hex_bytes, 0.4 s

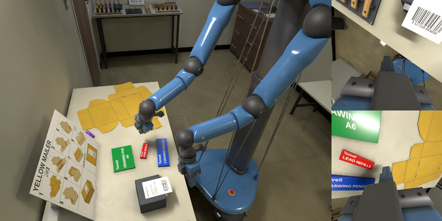R -114 845 819, -19 94 29, -57 -34 74, 0. L 125 845 514, 19 94 -28, -46 34 82, 0. Base. Camera 929, 1 65 76, 100 -2 0

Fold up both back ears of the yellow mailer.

800800800800800800FFF800800800800800800FFF81932C7B4
